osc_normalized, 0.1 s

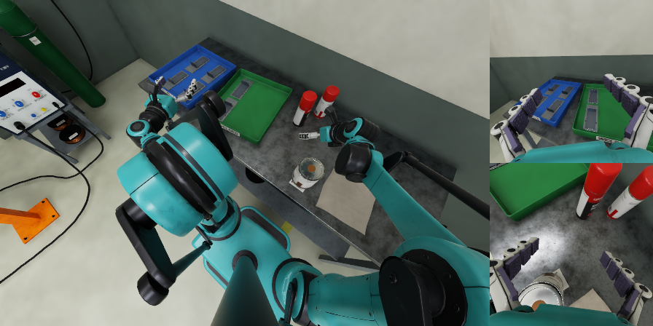R 532 82 174, 36 44 -83, 77 -64 0, 116. L 286 567 339, 90 43 -7, 44 -89 11, 116. Camera 20 40 786, 33 27 -91, 63 -77 0

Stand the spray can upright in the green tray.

[0.120, 0.076, 0.041, 0.011, -0.019, 0.001, -0.76, 0.000, 0.000, 0.000, 0.000, 0.000, 0.000, -1.00]
